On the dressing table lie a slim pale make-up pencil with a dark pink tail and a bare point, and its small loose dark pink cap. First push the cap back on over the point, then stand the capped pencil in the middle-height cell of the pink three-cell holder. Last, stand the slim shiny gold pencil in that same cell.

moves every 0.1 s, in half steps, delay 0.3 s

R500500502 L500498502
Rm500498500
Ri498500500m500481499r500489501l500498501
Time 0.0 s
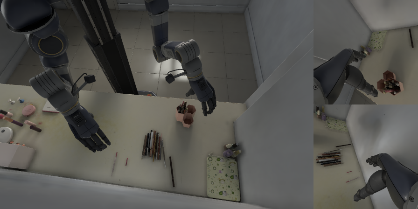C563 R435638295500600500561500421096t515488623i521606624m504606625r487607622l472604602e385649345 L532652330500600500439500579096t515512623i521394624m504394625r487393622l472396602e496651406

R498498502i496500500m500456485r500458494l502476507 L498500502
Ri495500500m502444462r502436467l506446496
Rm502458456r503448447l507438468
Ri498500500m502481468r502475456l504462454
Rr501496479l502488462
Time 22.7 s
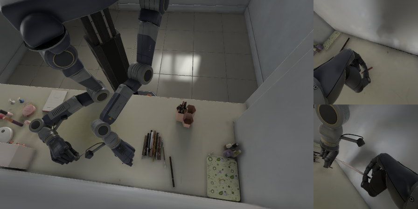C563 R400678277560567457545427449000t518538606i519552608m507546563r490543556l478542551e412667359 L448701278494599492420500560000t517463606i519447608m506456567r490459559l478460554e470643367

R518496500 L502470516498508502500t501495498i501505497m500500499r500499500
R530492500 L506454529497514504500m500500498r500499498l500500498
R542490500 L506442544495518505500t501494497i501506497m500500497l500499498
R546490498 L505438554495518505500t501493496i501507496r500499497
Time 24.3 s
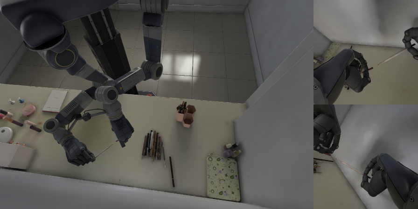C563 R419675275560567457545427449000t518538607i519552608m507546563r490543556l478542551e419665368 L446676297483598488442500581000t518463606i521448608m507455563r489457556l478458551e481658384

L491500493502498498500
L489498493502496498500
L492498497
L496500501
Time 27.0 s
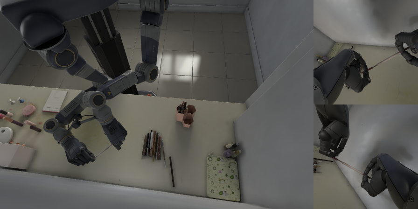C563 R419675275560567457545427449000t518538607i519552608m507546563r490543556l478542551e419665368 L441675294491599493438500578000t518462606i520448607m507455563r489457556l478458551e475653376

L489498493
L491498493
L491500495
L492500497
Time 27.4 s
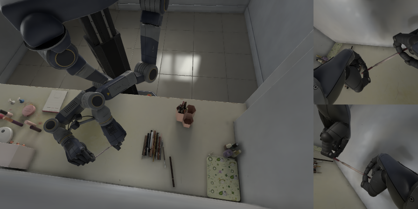C563 R419675275560567457545427449000t518538607i519552608m507546563r490543556l478542551e419665368 L440675293491599493438500578000t517462606i519448608m507455563r489457556l478458551e475652375

L494498497
L492498497t502493496i502507496
L490498497t502491495i502508495
L489496495t503489494i502510494
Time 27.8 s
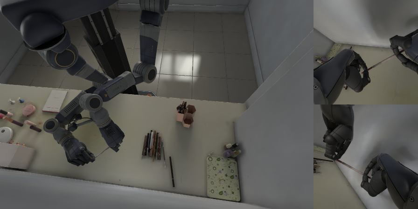C563 R419675275560567457545427449000t518538607i519552608m507546562r490543556l478542551e419665368 L438676292491599493437500578000t517462606i519448608m507455563r489457556l478458551e474651374

L487496494t504488493i500511492
L485496492t504487492i499513490
L487496494t506485491
hold
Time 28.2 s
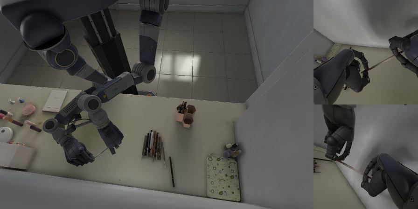C563 R418675275560567456545427449000t517538606i519552608m507546562r490543556l478542551e419665368 L437676291492599493437500578000t516462606i523448608m507455563r489457556l478458551e473650373

hold
Li503514489
L494494501
L501494506
L508496511
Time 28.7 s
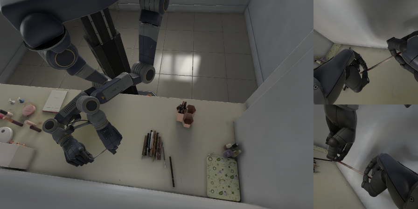C563 R418675274560567456545427449000t516538606i519552608m507546562r490543556l478542551e419665368 L436676290492599494437500578000t514462606i520448608m507455563r489457556l478458551e472649372

R507500505 L512498511
L509498509
L507500507
hold
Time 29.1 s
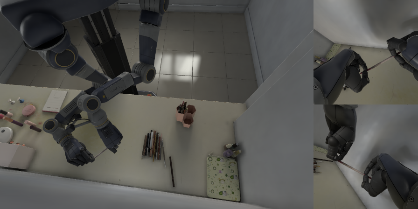C563 R419675275560567457545427449000t516538606i519552608m507546562r490543556l478542551e419665368 L437675291491599493438500578000t515462606i519448608m507455563r489457556l478458551e473650373

hold
hold
Rt501507497i502491493
Rt500500499i500500501 Lt506485491
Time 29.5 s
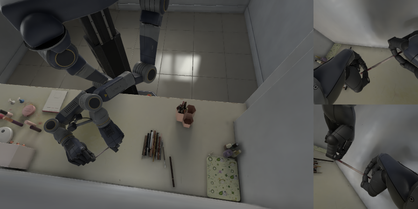C563 R419675275560567457545427449000t518537607i519552608m507546562r490543556l478542551e419665368 L438675291491599493438500578000t515462606i519448608m507455563r489457556l478458551e473651374

Rt500499500i500502500 L501498504
Rt499497500i499503500
Rt499496501i499504500
Rt500492501i499510500m500499503r500499502l500499501
Rt499490500i498513500m500498507r500497503l501498505
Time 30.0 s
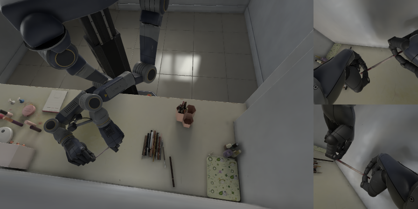C563 R419675275560567457545427449000t518537607i519552608m507546562r490543556l478542551e419665368 L438675291491599493438500578000t516462606i519448608m507455563r489457556l478458551e473651374

Rt500493499m500498507r500499505l500499503
Rt499497499m500499507r500499503l501498506
Rt500500499m499500505r500501505
Rr500499505
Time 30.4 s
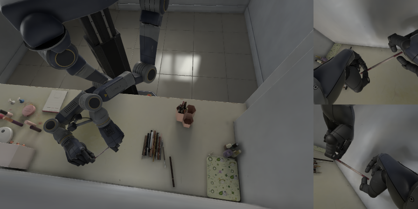C563 R419675275560567457545427449009t518529608i518562608m507544565r490542557l478541552e419665368 L438675292491599493438500578000t516462606i519448608m507455563r489457556l478458551e473651374

Rm500500502r500499505l500500502
hold
Rl500500501
hold
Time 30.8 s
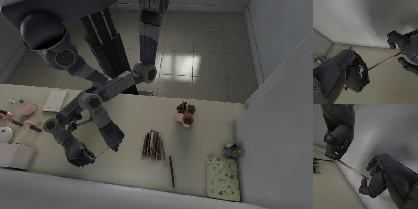C563 R419675275560567457545427449014t517526606i517568608m506543573r490541562l479539558e419665368 L438675292491599493438500578000t516462606i519448608m507455563r489457556l478458551e473651374

R494500497 L505498505t507486492i503513490
R480500487 L512498513
R467498480500502502500 L522496517500502498500t507487493i503512491
R455496478503504504500 L531492518497506494500
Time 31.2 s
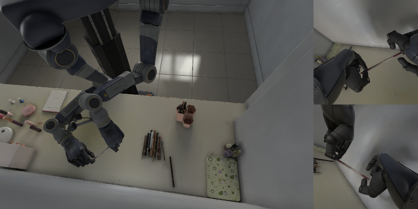C563 R419675275560567457545427449014t517526606i517568608m507543574r490540566l478539559e419665368 L438675292491599493438500578000t516462606i519448608m507455563r489457556l478458551e473651374

R447490499503508510500 L536486513494512487500
R447484537507514519500 L539478503491520477500t504488494i502511492
R446484566507516523500 L539472493488526471500
R446490576507514521500 L543468488486530470500
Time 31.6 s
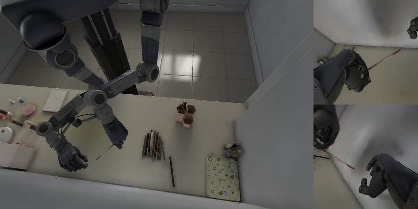C563 R410675270558569457546429447014t517526606i517568608m507543574r490540566l478539559e414666363 L444674295494600492440503580000t518462606i519448608m507455563r489457556l478458551e476653377

R451494571506512517500 L547466488486532470500i502512491
R461494556506508513500 L551466487486532468500
R475496536503504508500 L557466486486534470500
R488498516 L561464488486534470500
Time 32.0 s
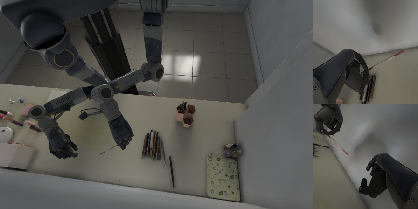C563 R397673284541579454550439438014t517526606i517568608m507543574r490540566l478539559e419666365 L454668292513598482461522589000t518462607i520448608m507455563r489457556l478458551e482656379

L565466491488534469500
R502498502500500500500 L570466493488534471500
L572466496486536472500
L577466500486536472500
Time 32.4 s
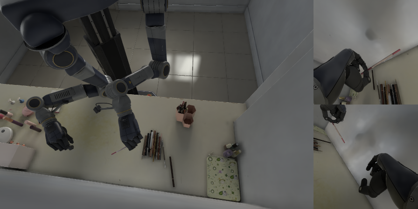C563 R393672290535582455550442436014t517526606i517568608m507543574r490540566l478539559e421665365 L465661289528591469488535593000t518462607i519448608m507455563r489457556l478458551e491659385

L581470503488536473500
L583472505488538473500
L586474511488538473500e536504540
L589478516487538476500
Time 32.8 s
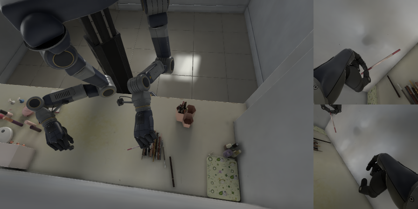C563 R393672290535582455550442435014t517526606i517568608m507543574r490540566l478539559e421665365 L484652287536579450526543587000t518462607i519448608m507455563r489457556l478458551e498663395

L590482522487538478500
L588484526487540480500
R498500502 L587490533487540482500
L585496543485540482500
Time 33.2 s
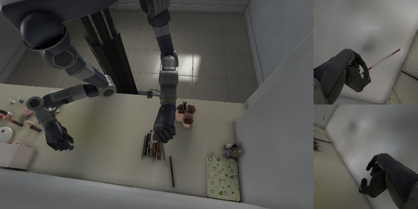C563 R393672290535582455550442436014t517526606i517568608m507543574r490540566l478539559e421665365 L503647289533566433557542570000t518462607i519448608m507455563r489457556l478458551e505664404

L582500552484540484500
L579504560484542486500
L572510569482542486500
L561516579480542489500
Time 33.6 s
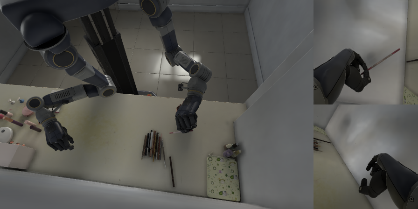C563 R393672290536582455550442436014t517526606i517568608m507543574r490540566l478539559e421665365 L522644296520554418580539545000t518462607i519448608m507455563r489457556l478458551e512663410

L550520584479542491500
L538524586477540493500
L525528583477536493500
L514530577479532495500
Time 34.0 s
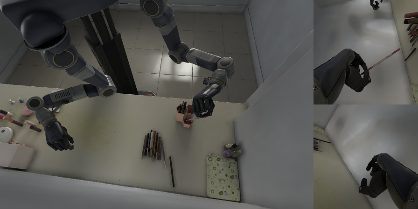C563 R393672290535582455550442436014t517526606i517568608m507543574r490540566l478539559e421665364 L535646310501542409592535517000t519462607i519448608m507455563r489457556l478458551e518661414

L504530562483526496500
L502526542492516497500
L499518524498508498500
L497508510
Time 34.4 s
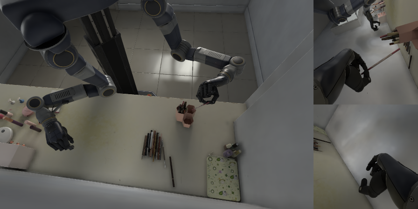C563 R393672290535582455550442436014t517526606i517568608m507543574r490540566l478539559e421665364 L541652329477523405594530484000t519462607i519448608m507455563r489457556l478458551e521660416

hold
hold
hold
L498500502
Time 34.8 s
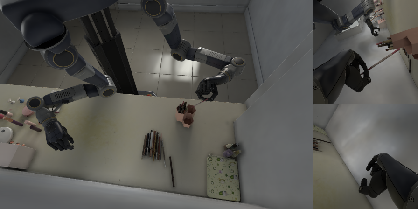C563 R393672290535582455550442436014t517526606i517568608m507543574r490540566l478539559e421665365 L541655334472520406594528479000t519462607i519448608m507455563r489457556l478458551e521660417

hold
R496500501 L496500503
hold
L498500500
hold
Lt502488493i503511492
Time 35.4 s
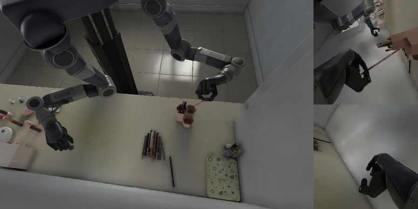C563 R393672290535582455550442436014t517526606i517568608m507543574r490540566l478539559e421665364 L540655334472521406593528478000t519462607i519448608m507455563r489457556l478458551e521660417

hold
L502506500499500496500
L504514499497500494500
L500532502497500494500
L493550505499500494500
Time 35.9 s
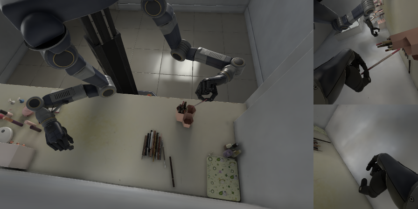C563 R392672290535582455550442436014t517526606i517568608m507543574r490540566l478539559e421665364 L541655334472521406594528478000t518462607i519448608m507455563r489457556l478458551e521660417

L483562508499500496500
L477566509
L479556509
L485540506
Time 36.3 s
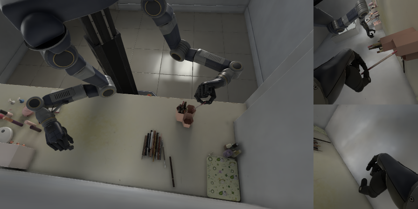C563 R393672290535582455550442436014t517526606i517568608m507543574r490540566l478539559e421665364 L540664334473521406595523478000t518462607i519448608m507455563r489457556l478458551e520661417

L491524505
L492514503
L496506503
hold
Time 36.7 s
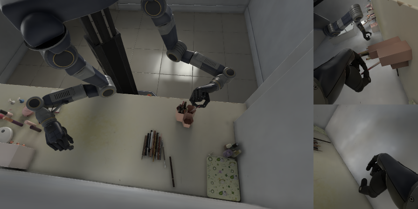C563 R392672290535582455550442436014t517526606i517568608m507543574r490540566l478539559e421665364 L536675335473520406595523478000t518462607i519448608m507455563r489457556l478458551e515663418

hold
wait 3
L498498500
hold
hold
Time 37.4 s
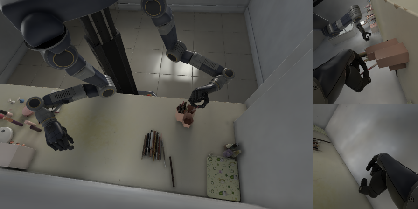C563 R392672290535582455550442436014t517526606i517568608m507543574r490540566l478539559e421665364 L536676335473521406595523478000t518462607i519448608m507455563r489457556l478458551e514663418

Rt500503500i500496499 Lt501490494i502509493
Rt500505500i501494500 Lt501496498i501504498
Lt500501500i500499500
Lt500502500i499498500
Lt500504500i499496500
Rt500498500i500499499 Lt500506500i499493500m500500501r500501501l500500501
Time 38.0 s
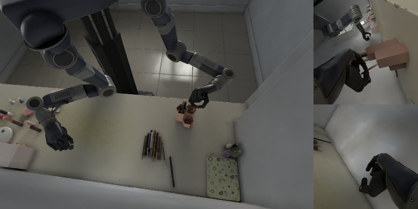C563 R392672290535582455550442436009t517529606i518564608m507543574r490540566l478539559e421665364 L536676335473521406595523478000t518462607i519448608m507455563r489457556l478458551e514663418

Rt500501499i500495498m500500499r500500499l501500499 Lt500508501i499489500m500501505r500502503l501502503
Rt500499500i500499499m500500501r500501500l501500500 Lt499505501m500501506r501503505l501503504
Rt501504498i501496498m500500499r500500498l500500499 Lt499502500m500500506r500502506l501501503
Rt500501501i499502501m500500501r500500501l500500501 Lm500500506r500501504l500500502
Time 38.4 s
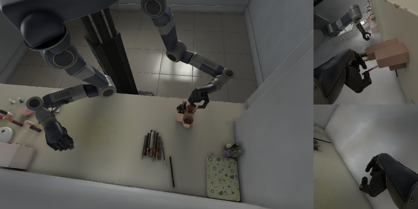C563 R392672290535582455550442436007t517530606i518562608m507543574r490540566l478539559e421665364 L536676335473521406595523478003t518467607i518442608m507455563r490457556l478458551e514663418

R500500502 L500496500m500500505l500500502
R514502498502496502500r500500501 L500488500r500500502
R531506494505490505500i500501500 L498476502m500500502r500500502l500500502
R555512491509484509500 L499462504500498502500r500500502l501500502
